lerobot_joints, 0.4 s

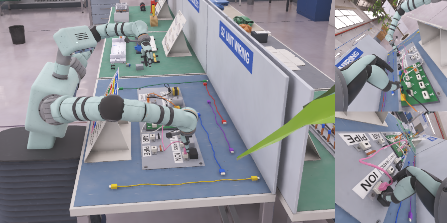R joints 117 70 -115 77 -40 62 71, 623 -247 848, 15 1 -99, -1 100 1, 17, tips 13 19 104, 13 61 105, 5 36 59. L joints 136 99 -99 107 -54 70 120, 492 230 1056, 5 -21 -98, -35 91 -21, 20, tips 13 -17 105, 13 -62 105, 5 -37 63. Torso joints 121. Base. Camera 439 -1648 1660, 7 91 -42, 100 -8 -2
{"right_j1.pos": 116.8, "right_j2.pos": 69.8, "right_j3.pos": -114.8, "right_j4.pos": 77.0, "right_j5.pos": -40.4, "right_j6.pos": 62.1, "right_j7.pos": 71.3, "right_grip.pos": 21, "right_thumb_x.pos": 13.0, "right_thumb_y.pos": 18.7, "right_thumb_z.pos": 104.1, "right_index_x.pos": 12.8, "right_index_y.pos": 60.9, "right_index_z.pos": 105.2, "right_middle_x.pos": 5.1, "right_middle_y.pos": 36.2, "right_middle_z.pos": 58.7, "left_j1.pos": 135.9, "left_j2.pos": 99.3, "left_j3.pos": -99.3, "left_j4.pos": 107.3, "left_j5.pos": -53.9, "left_j6.pos": 69.6, "left_j7.pos": 120.2, "left_grip.pos": 24, "left_thumb_x.pos": 12.6, "left_thumb_y.pos": -17.1, "left_thumb_z.pos": 104.5, "left_index_x.pos": 12.6, "left_index_y.pos": -62.0, "left_index_z.pos": 105.4, "left_middle_x.pos": 5.3, "left_middle_y.pos": -36.6, "left_middle_z.pos": 62.8, "t1.pos": 121.2, "forward.pos": 0.0, "left.pos": 0.0, "turn_left.pos": 0.0}

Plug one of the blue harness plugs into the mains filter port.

{"right_j1.pos": 120.0, "right_j2.pos": 77.4, "right_j3.pos": -106.7, "right_j4.pos": 80.2, "right_j5.pos": -35.7, "right_j6.pos": 54.4, "right_j7.pos": 72.2, "right_grip.pos": 26, "right_thumb_x.pos": 12.9, "right_thumb_y.pos": 16.4, "right_thumb_z.pos": 104.1, "right_index_x.pos": 12.8, "right_index_y.pos": 62.5, "right_index_z.pos": 105.2, "right_middle_x.pos": 5.1, "right_middle_y.pos": 36.4, "right_middle_z.pos": 62.5, "left_j1.pos": 135.9, "left_j2.pos": 99.3, "left_j3.pos": -99.4, "left_j4.pos": 107.3, "left_j5.pos": -53.8, "left_j6.pos": 69.5, "left_j7.pos": 120.2, "left_grip.pos": 25, "left_thumb_x.pos": 12.4, "left_thumb_y.pos": -17.1, "left_thumb_z.pos": 104.6, "left_index_x.pos": 12.8, "left_index_y.pos": -62.4, "left_index_z.pos": 105.4, "left_middle_x.pos": 5.3, "left_middle_y.pos": -36.7, "left_middle_z.pos": 63.0, "t1.pos": 121.6, "forward.pos": 0.0, "left.pos": -0.2, "turn_left.pos": 0.0}
